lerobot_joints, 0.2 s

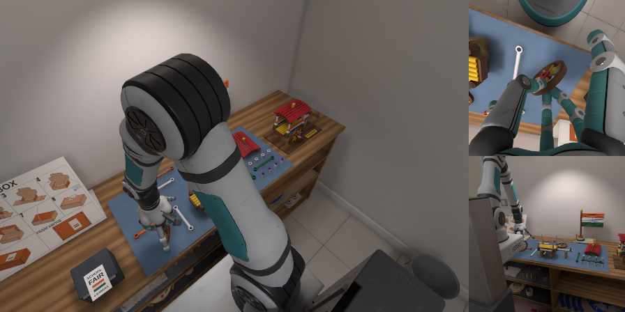R joints -15 20 131 0 28 -40, 436 100 138, 0 0 -100, 57 82 0, 9, tips 0 -13 146, 94 -30 142, 6 10 146, -7 10 146, -100 -32 140. Torso joints 742. Base. Camera 3 137 887, 51 -43 -74, -65 -76 0
{"j1.pos": -14.8, "j2.pos": 20.5, "j3.pos": 131.0, "j4.pos": -0.1, "j5.pos": 28.2, "j6.pos": -40.2, "grip.pos": 5, "thumb_x.pos": 0.0, "thumb_y.pos": -13.3, "thumb_z.pos": 145.9, "index_x.pos": 94.1, "index_y.pos": -30.5, "index_z.pos": 142.1, "middle_x.pos": 6.3, "middle_y.pos": 9.5, "middle_z.pos": 146.0, "ring_x.pos": -7.0, "ring_y.pos": 9.8, "ring_z.pos": 145.6, "little_x.pos": -100.1, "little_y.pos": -32.3, "little_z.pos": 140.0, "t1.pos": 742.4, "forward.pos": 0.0, "left.pos": 0.0, "turn_left.pos": 0.0}

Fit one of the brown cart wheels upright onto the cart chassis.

{"j1.pos": -14.8, "j2.pos": 14.5, "j3.pos": 130.8, "j4.pos": -0.1, "j5.pos": 34.5, "j6.pos": -40.2, "grip.pos": 0, "thumb_x.pos": 0.0, "thumb_y.pos": -2.3, "thumb_z.pos": 139.5, "index_x.pos": 90.9, "index_y.pos": -29.5, "index_z.pos": 144.2, "middle_x.pos": 0.7, "middle_y.pos": 1.0, "middle_z.pos": 140.2, "ring_x.pos": -1.5, "ring_y.pos": 1.4, "ring_z.pos": 140.3, "little_x.pos": -100.1, "little_y.pos": -32.0, "little_z.pos": 140.1, "t1.pos": 742.5, "forward.pos": 0.0, "left.pos": 0.0, "turn_left.pos": 0.0}
